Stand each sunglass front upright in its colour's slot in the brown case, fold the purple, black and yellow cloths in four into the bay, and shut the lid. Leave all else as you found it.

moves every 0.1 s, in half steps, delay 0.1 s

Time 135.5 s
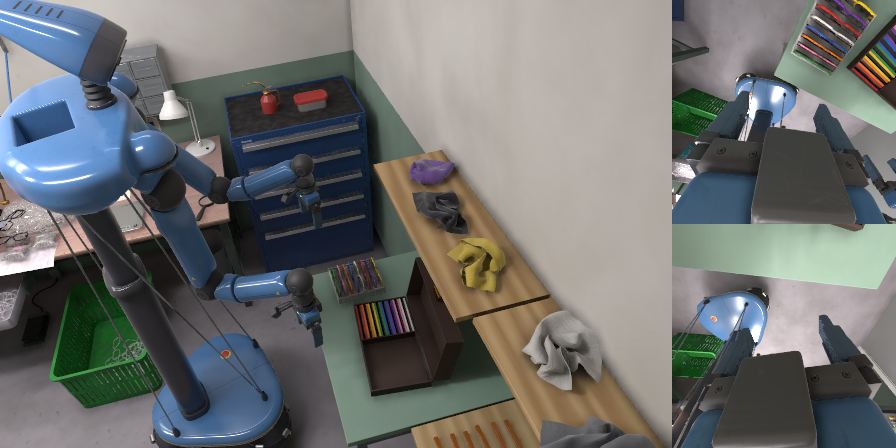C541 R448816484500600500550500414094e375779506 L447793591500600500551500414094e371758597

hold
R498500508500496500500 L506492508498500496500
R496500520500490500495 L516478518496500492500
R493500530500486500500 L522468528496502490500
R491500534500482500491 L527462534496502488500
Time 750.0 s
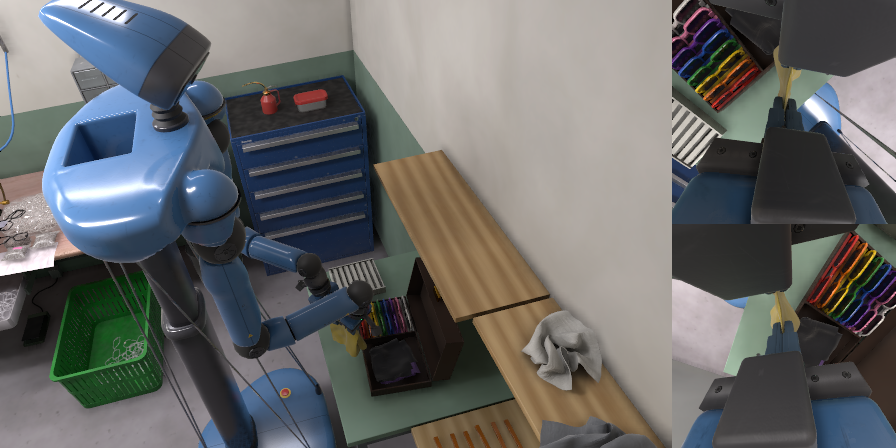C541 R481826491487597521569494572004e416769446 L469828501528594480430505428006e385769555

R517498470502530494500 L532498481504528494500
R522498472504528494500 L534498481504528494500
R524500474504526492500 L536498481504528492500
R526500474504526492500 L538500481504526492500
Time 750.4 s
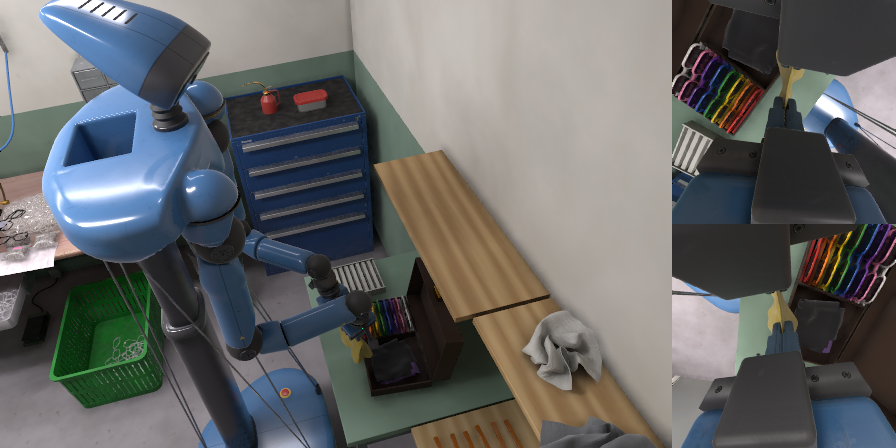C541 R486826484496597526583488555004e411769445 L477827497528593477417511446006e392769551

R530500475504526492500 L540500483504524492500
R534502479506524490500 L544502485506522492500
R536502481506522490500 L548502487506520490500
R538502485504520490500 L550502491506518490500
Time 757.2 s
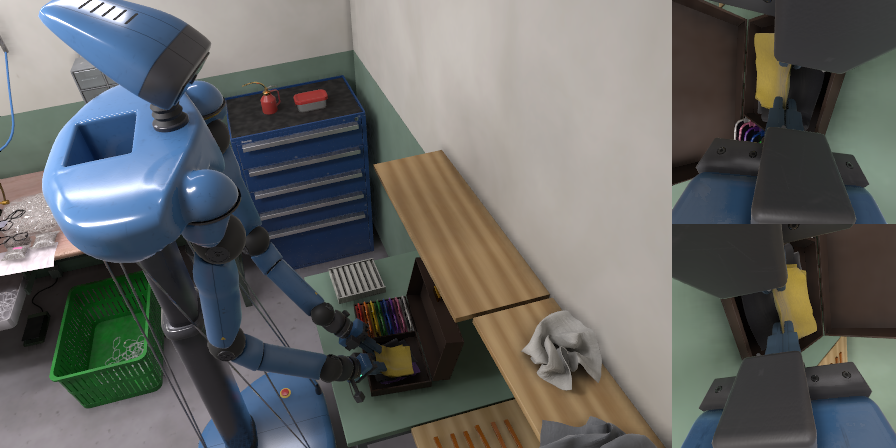C541 R502855475566564538567426509004e401768445 L500855491573565480432573491006e407767540

R498500500
hold
R500500500500500500514
R500500500500500500505 L498502500
R500502500500500500510 L500502500500500500507
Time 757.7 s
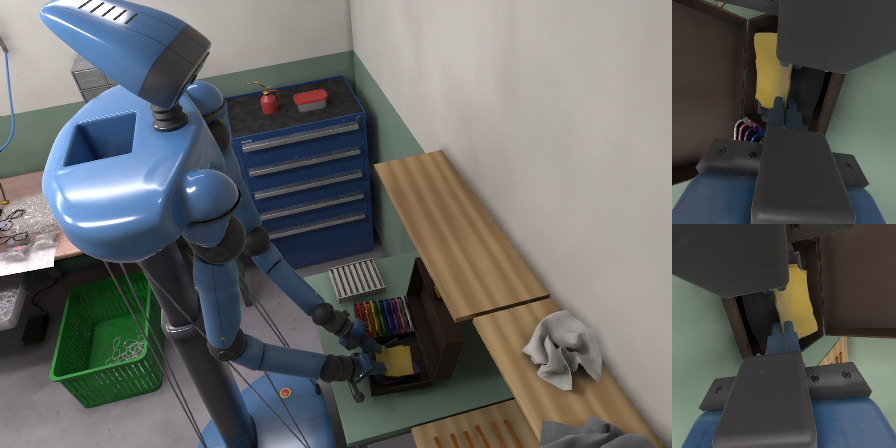C541 R502855475566564538567426509004e401768445 L500855491573565480432573491006e407767540

L500502500
R500502500500500500514 L500502500500500500514
L500502500
R498500500 L498500500
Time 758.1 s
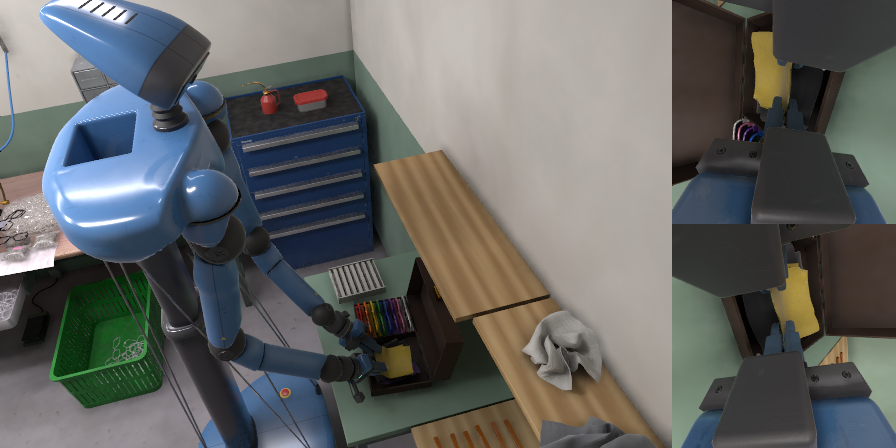C541 R502855475566565538567426509008e401768445 L500856491573565480432573491016e407767540

R492494496 L490494502
R482488492 L480488504
R474482490 L472482504
R470476489 L468476507
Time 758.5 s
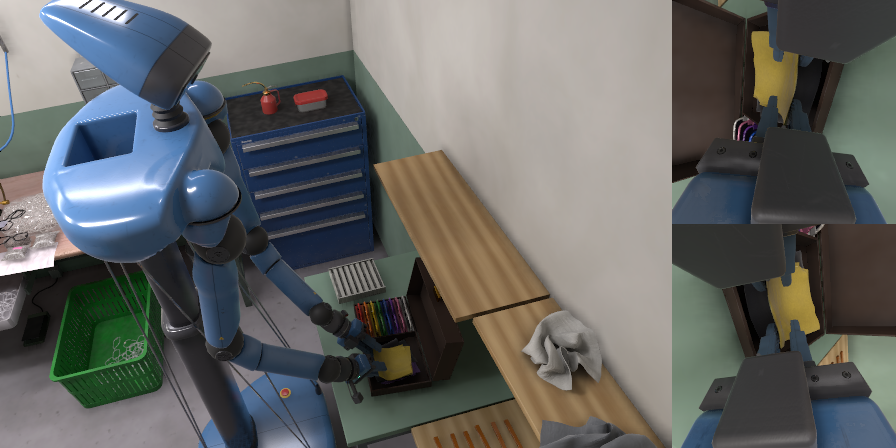C541 R500854474566565538567426509020e396767444 L497855491573565480432573491020e402768543

R470474485 L466474509
R468474485 L466474509
R470474485 L468474507
R474474484 L470474507
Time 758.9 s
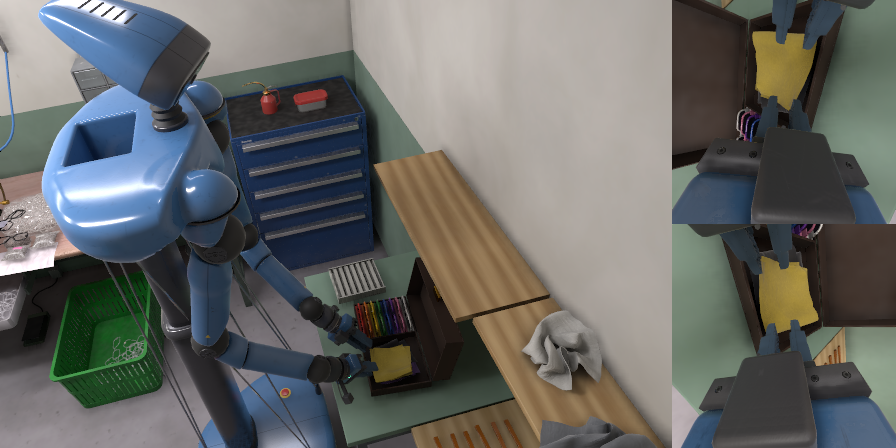C541 R492848470566565538567426509020e387764446 L489849493573565480432573491020e393769550

R478478486 L474478506
R482482490 L480482506
R490490496 L488490502
hold
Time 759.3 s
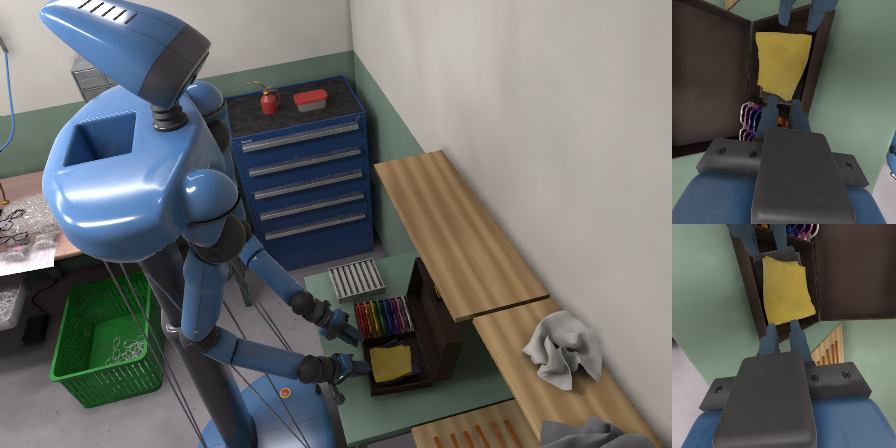C541 R488844468566565538567426509020e382762448 L484844494573565480432573491020e389769554

L502500500
hold
R500498500500500500506 L500498502500500500505
R498494506504504506500 L498494514502496502500
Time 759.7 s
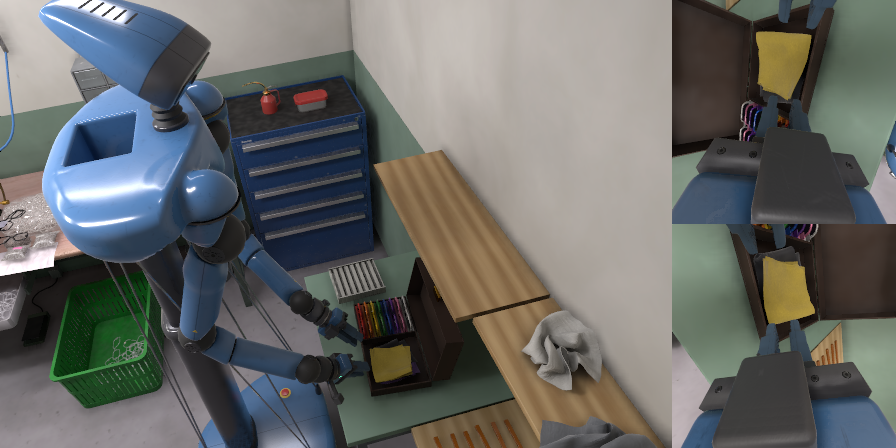C541 R488844468566565538567426509020e382762448 L484844494573565480432573491020e389769554

R498490512508508510500 L498488528502492504504
R500486514510510512500 L497486536504490506500
R502482514510512514500 L495484538504490508500
R504482514510514516500 L495484540504490508500
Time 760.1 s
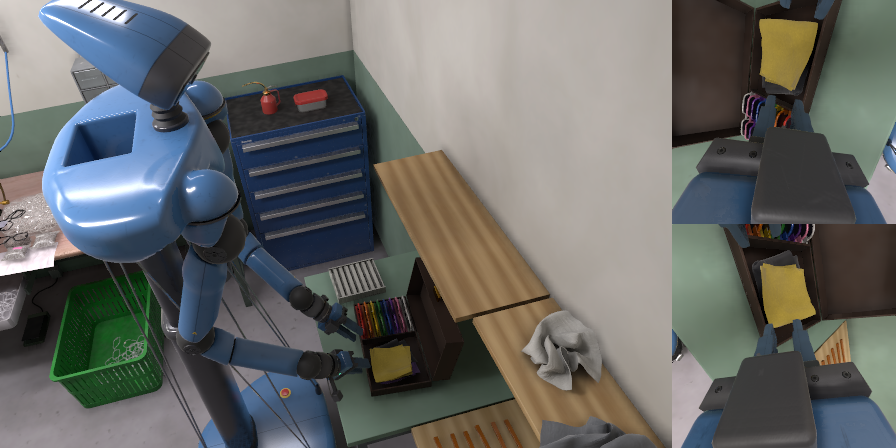C541 R488842470564567538572430502026e381762446 L484842500572568485431571489025e386769556

R508480516512518514506 L495486544504490510504
R510476516512520514500 L493484546504490510500
R512472514512520514504 L489484550506490512507
R516470514512522512500 L489484552506490512500
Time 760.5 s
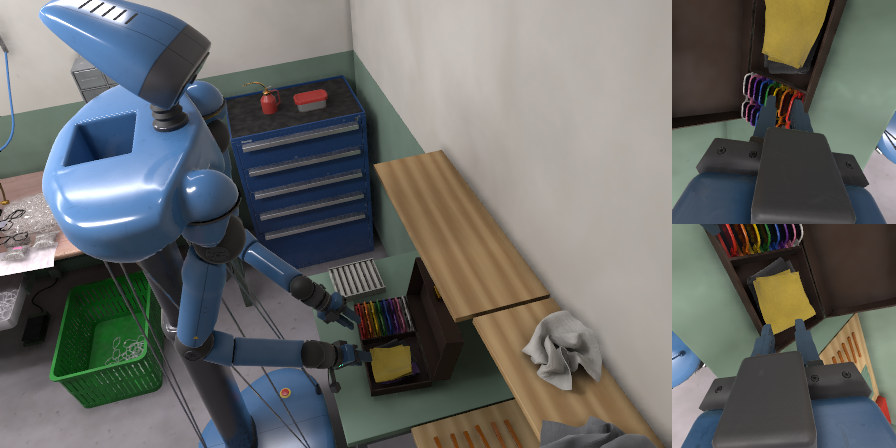C541 R489837473561571536578439486032e382762441 L482839509568573492426566486024e382768558

R518468516514526510504 L487486552504490514510
R522466516514528508500 L485486552504492514500
R526464516514528506504 L483484554504492514503
R526464518514528506500 L481484554504492516500
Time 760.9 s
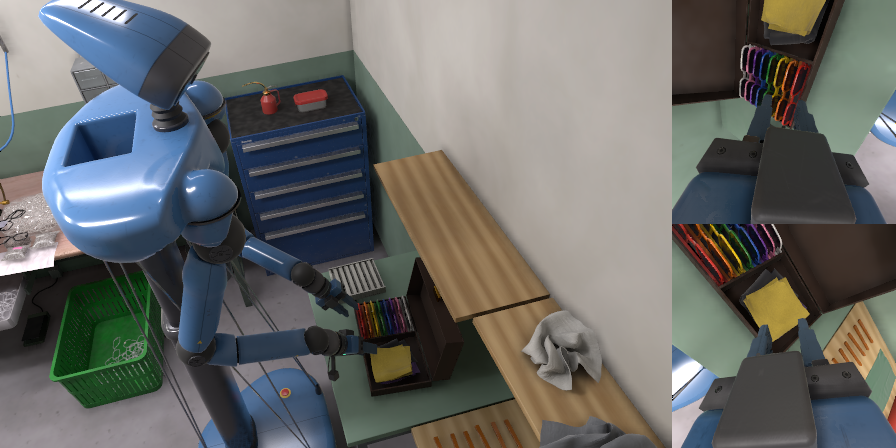C541 R493830476562572531578448466040e384762437 L479835521560580499421559483034e377768560

R528462520516528506504 L479484554504494516503
R532460519518528504500 L477484554502494518500
R532460521516528502504 L475484554502494518503
R534460523516528502500 L473484552502496516500
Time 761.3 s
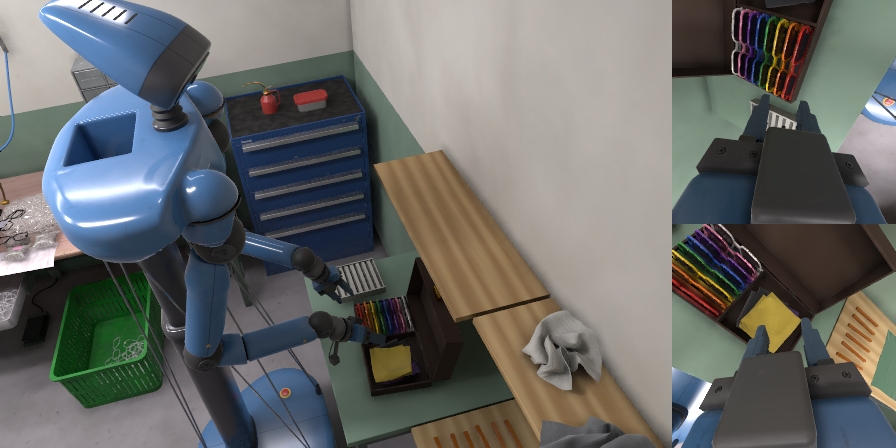C541 R500822480565571526570456444048e389764435 L474832533549587504415549480040e372767559

R536460523518528502504 L473484552500498516503
R538460525518528502500 L473482550498498516500
R538462527518526502504 L471482548498498516503
R543464533518526504500 L469484547498498514500
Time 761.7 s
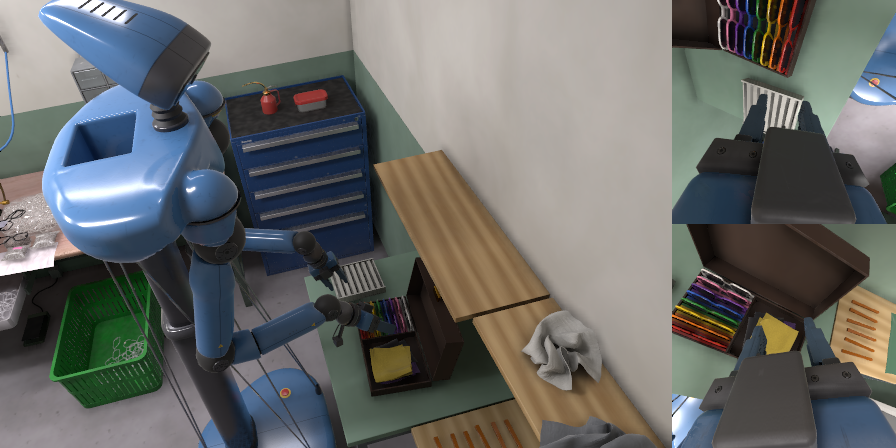C541 R509812487570568520555467423060e399767436 L467827546536593504409536478049e367766554

R545464535518526504504 L469484545496498514500
R545466537518524506500 L469484543496500514500
R545468539516524508503 L469484543496500512505
R545468539516524506500 L467484541494500510500
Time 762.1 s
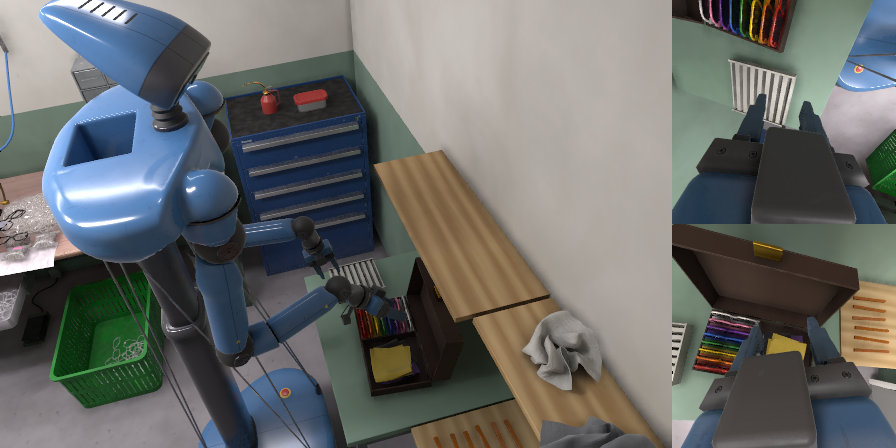C541 R519804495571569516539480410067e412769443 L460824556526597501406526477054e365765548

R545470537516522506503 L467484537494500510500
R545476535514520506500 L469484533494500508500
R545480535514520504503 L471486531494502506504
R547490533512518504500 L473486530494502506500
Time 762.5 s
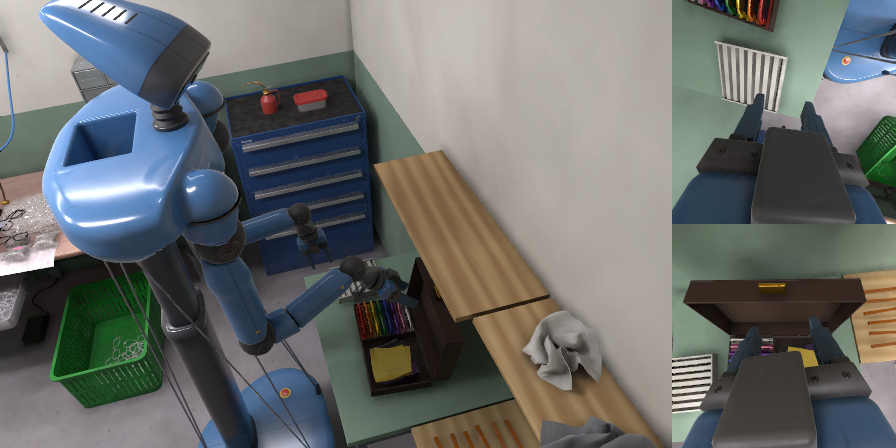C541 R528799502570570512525491404070e422769449 L454821563520598497405519476054e364765544

R550500529510514504500 L472486526494500506500
R548514521508510502500 L474488524494500504500
R540522511504506500500 L478490520496500502500
R522516504 L486494510498500502500
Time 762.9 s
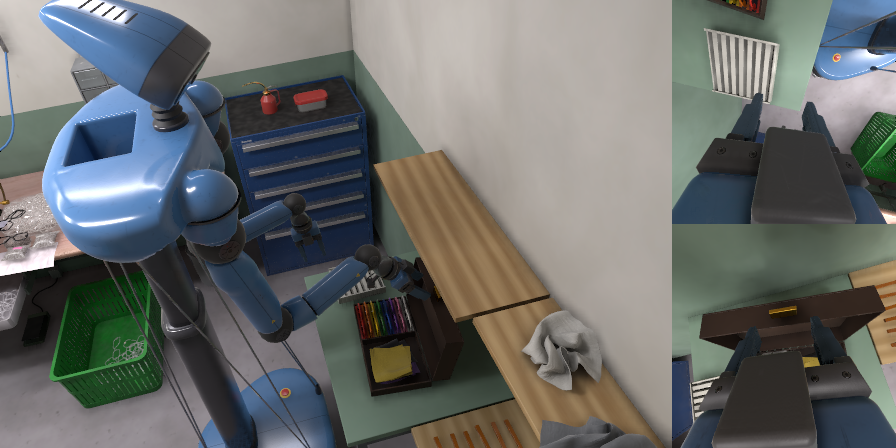C541 R540800509570571509513500401073e434767458 L447817570517598491404514476058e366765538

R506504500500500500505 L494498502500500502505
L498498500500500500500
hold
R500500500500500500497 L500500500
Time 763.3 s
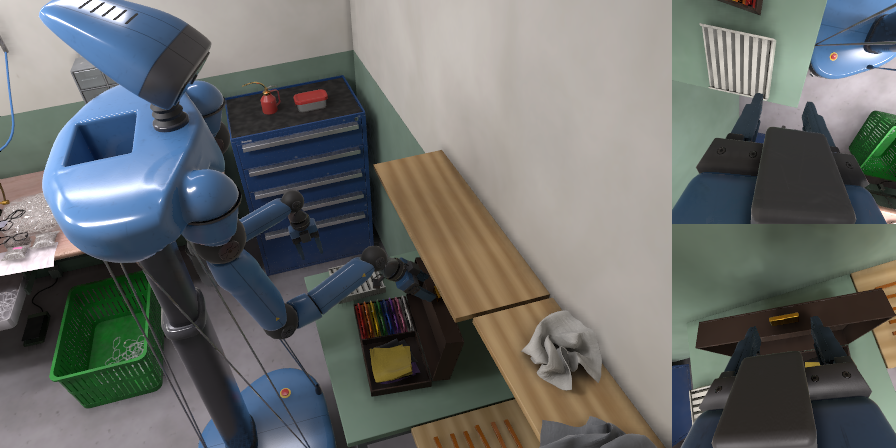C541 R541801509570571509513500401078e435767458 L445817571516598490404513476058e366765537

R500500500 L502500500500500500505
L502500500500500500497
hold
hold
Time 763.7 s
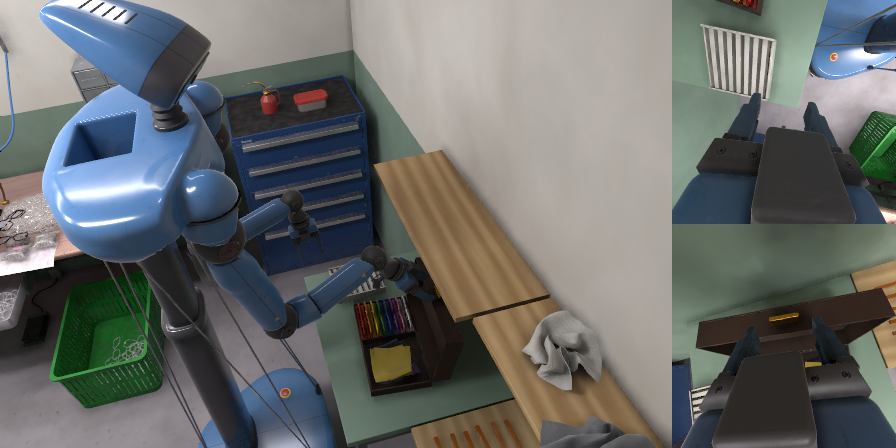C541 R542801509570571509513500401075e435767458 L446817571516598490404513476063e367765537

L498500500500500500507
hold
L500500500
hold
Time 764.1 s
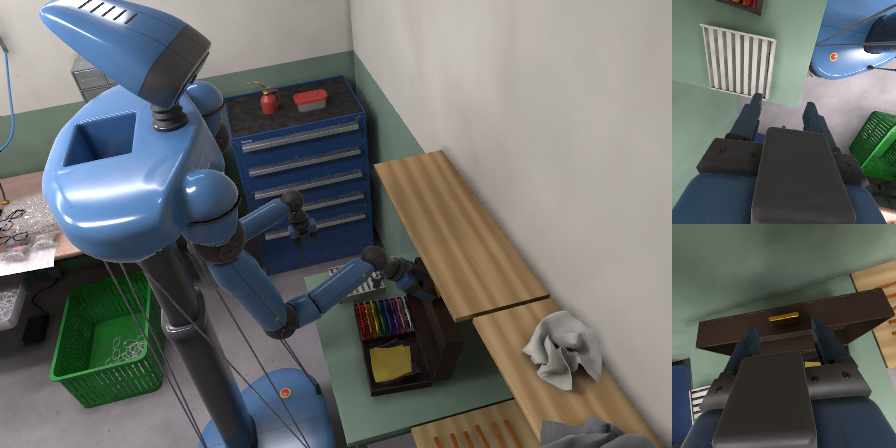C541 R541801509570571509513500401075e435767458 L446817571516598490404513476060e367765537

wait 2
R506504502500500500503
R512512502500500500496
R518516502
R520518504
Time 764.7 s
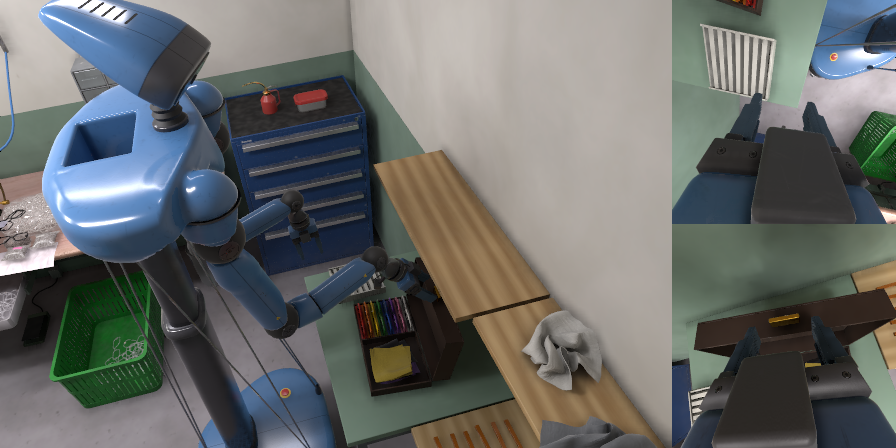C541 R543803509570571509513500401075e437766459 L446817571516598490404513476060e367765537

R520518504
R520520502500500500496
R518516502
R512512502
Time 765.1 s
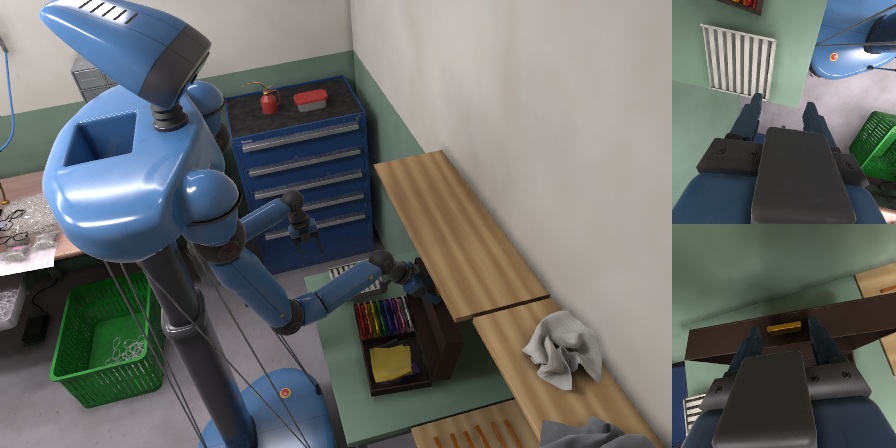C541 R548807510570571509513500401067e440765461 L446817571516598490404513476060e367765537

R506508502
hold
hold
R500498498500500500496
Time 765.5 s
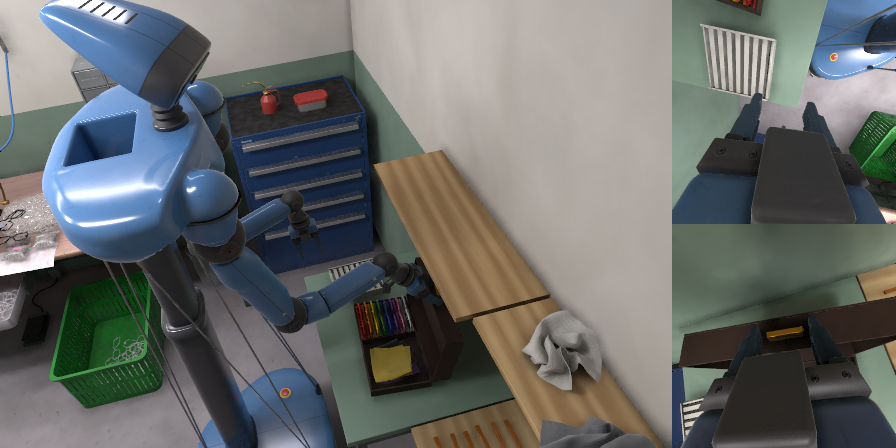C541 R549809510570571509513500401067e441765462 L446817571516598490404513476060e367765537

hold
hold
hold
R500500500500500500496
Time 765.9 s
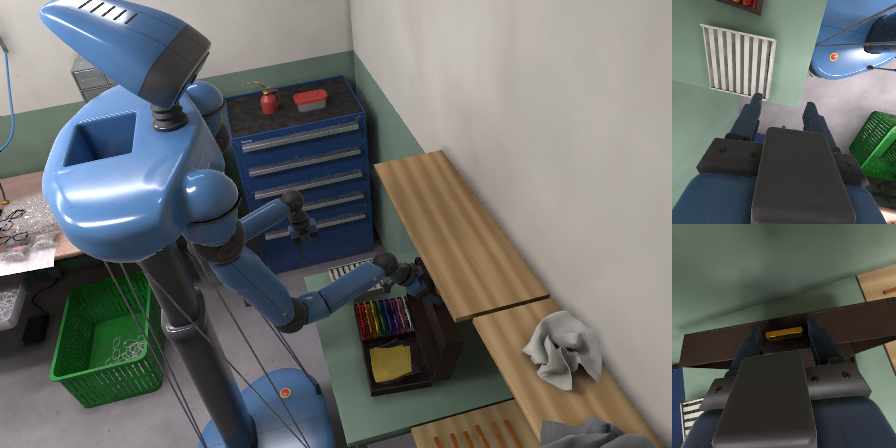C541 R549809510570571509513500401063e441765461 L446817571516598490404513476060e367765537

R500500500500500500496
R500498500500500500496
R498498500500500500496
R498500500500500500496
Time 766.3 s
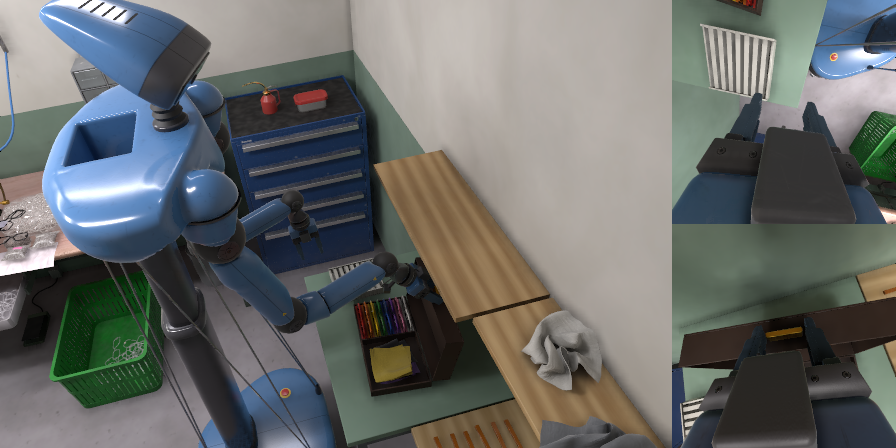C541 R549808510570571509513500401055e441765461 L446817571516598490404513476060e367765537

R500500500500500500496
R500500500500500500496
R500500500500500500496
hold
R500500500500500500496
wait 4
R494498500
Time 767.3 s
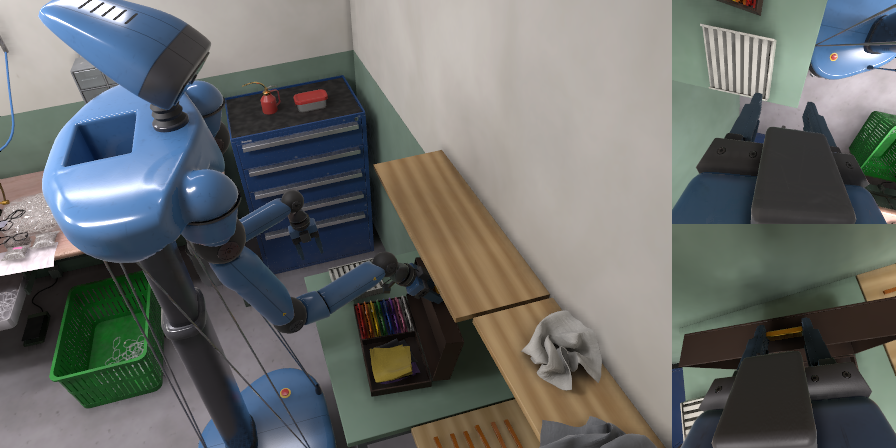C541 R549808510570571509513500401050e441765461 L446817571516598490404513476060e367765537

R486496498
R480494498
R478494496500500500500
R476494496
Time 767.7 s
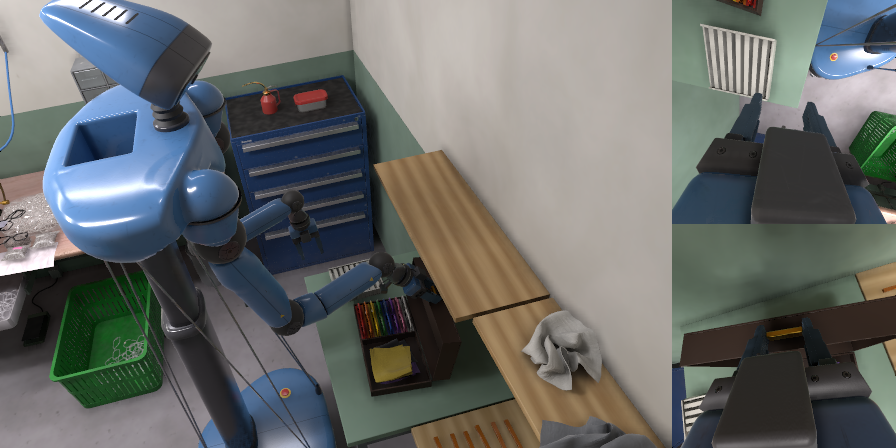C541 R546808510570570509513500401050e439766460 L446817571516598490404513476060e367765537

R472496496
R470496497
R468498497500500500500
R468498497
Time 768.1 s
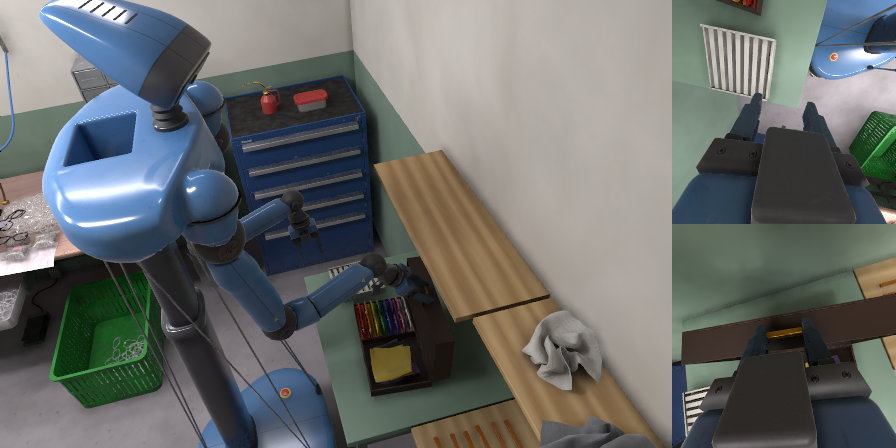C541 R540807509571570510513500401050e434767458 L446817570516598490404513476060e367765537

R464500497
R462500497
R462502495500500500500
R460504495
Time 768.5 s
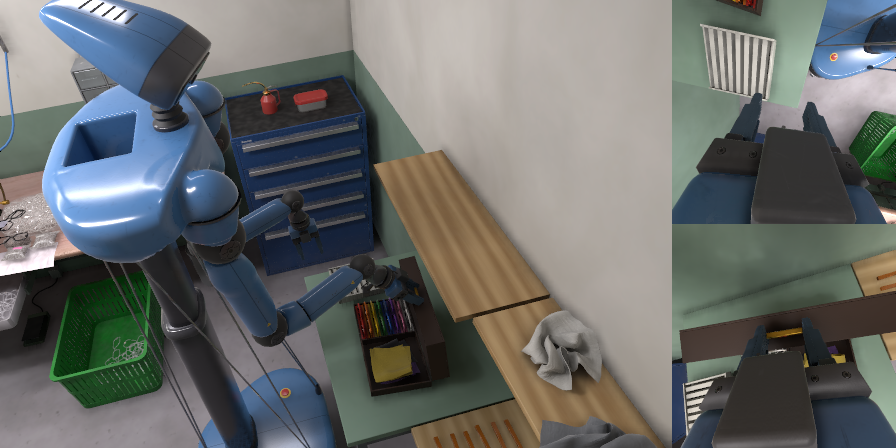C541 R533807508571569510513500401050e428768454 L446817570516598490404513476060e367765537

R458506495
R458508495
R458510497500500500500
R458512497
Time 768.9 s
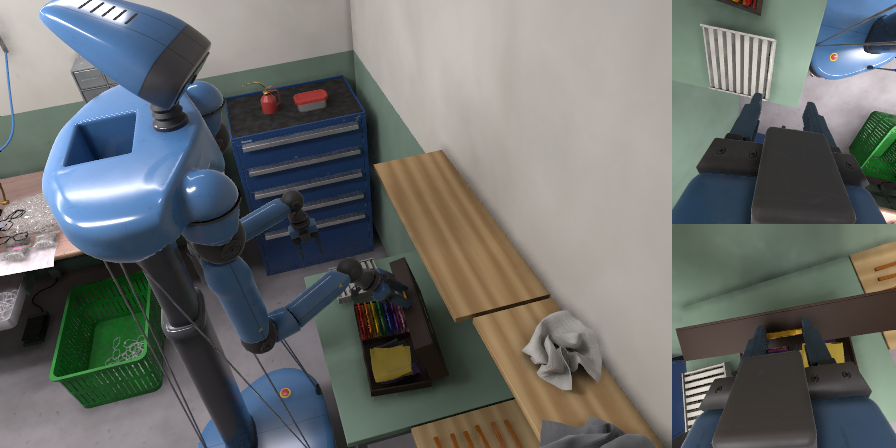C541 R522808506572569510513500401050e419769448 L446817571516598490404513476060e367765537

R456516495500500500500
R456518495
R458520497
R460522497500500500500
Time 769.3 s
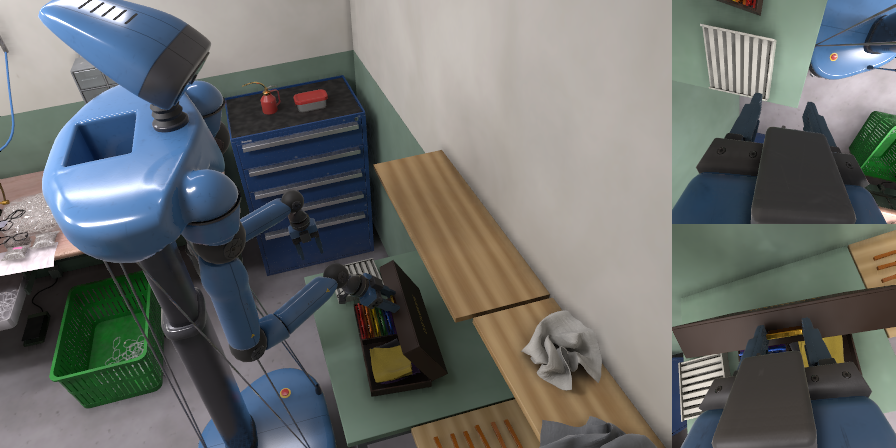C541 R512812505573568510513500401050e414769442 L446817571516598490404513476060e367765537

R460524497
R460526497500500500500
R462528497
R464530497
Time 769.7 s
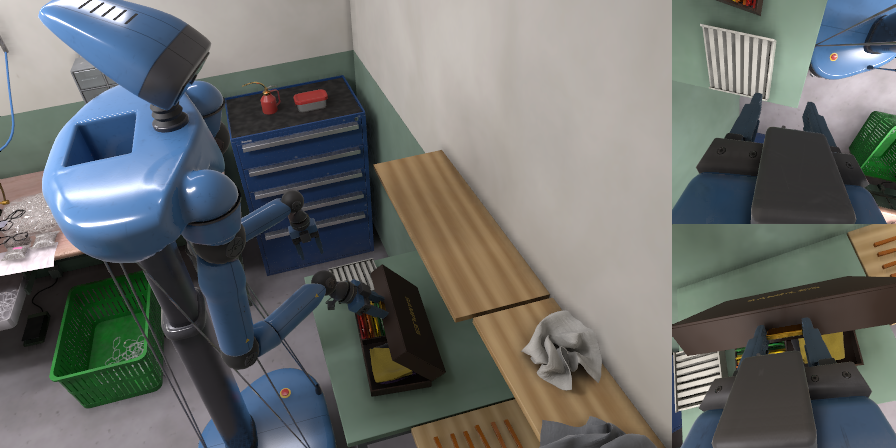C541 R503817504573567510513500401050e410768437 L446817570516598490404513476060e367765537

R466532497500500500500
R468532499
R470532499
R472534498500500500500
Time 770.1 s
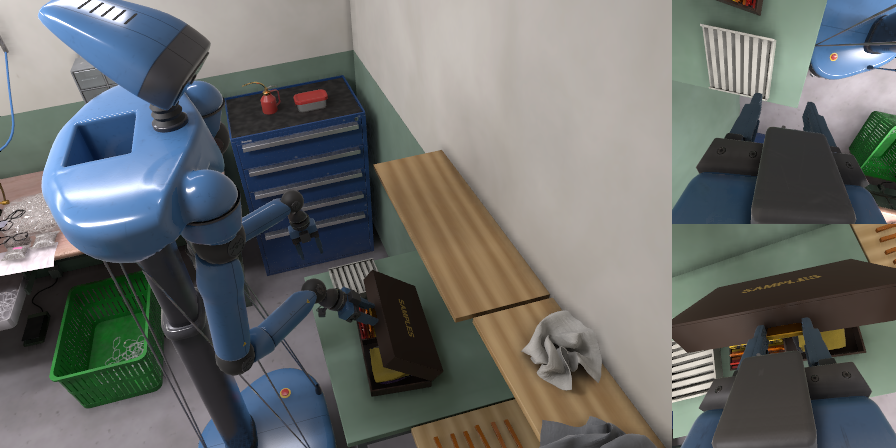C541 R496824503574567510513500401050e408768433 L446817570516598490404513476060e367765537

R472534498500500498500
R476536498
R478534500
R480534500500500500500
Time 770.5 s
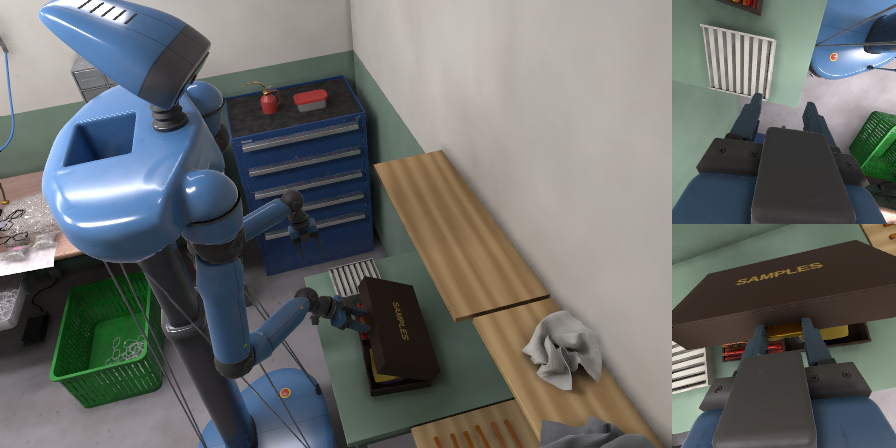C541 R490832502574566510513500401050e408767431 L446817570516598490404513476060e367765537

R482534500
R484532500500500500500
R486530500
R486530500
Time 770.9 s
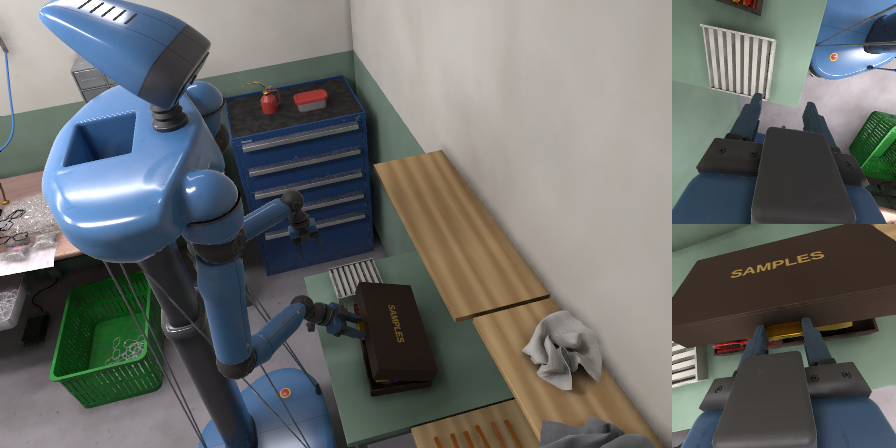C541 R486839501575565510513500401050e410767431 L446817570516598490404513476060e367765537

R488528500500500500500
R490526502
R492524502
R492522502
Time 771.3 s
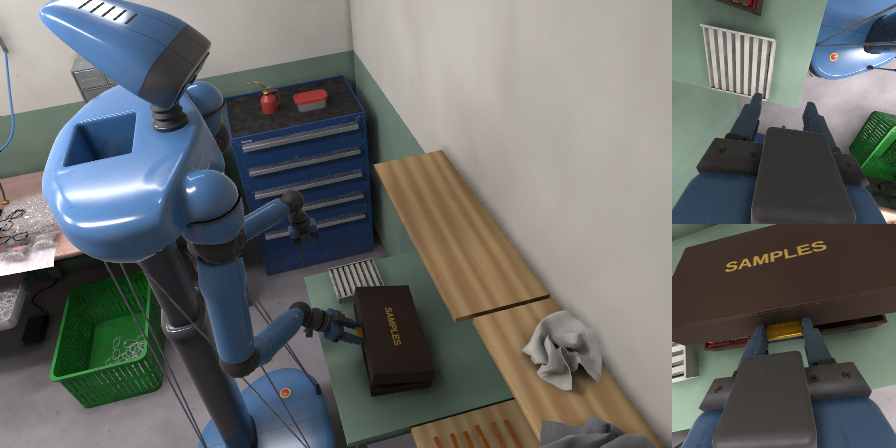C541 R484845501576565510513500401050e411768432 L446817570516598490404513476060e367765537

R494520502
R494518502500500500500
R496514502
R496508502
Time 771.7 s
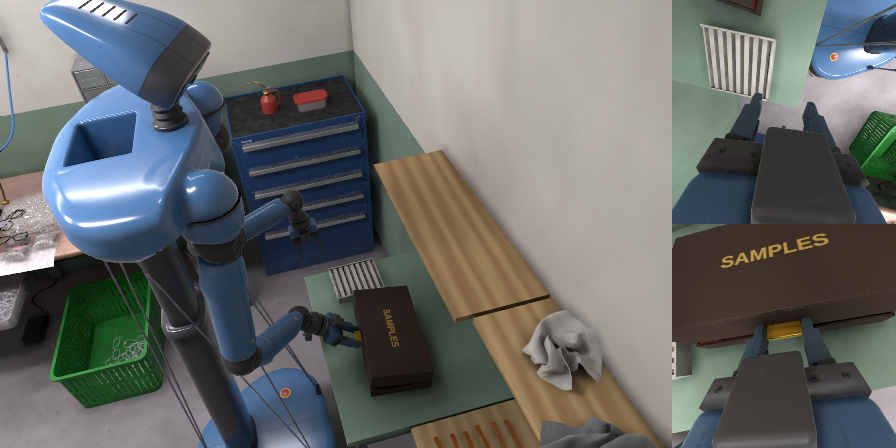C541 R483849501576564510513500401050e412768433 L446817570516598490404513476060e367765537

hold
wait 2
R498500502
R498504502
R498508502500500500500
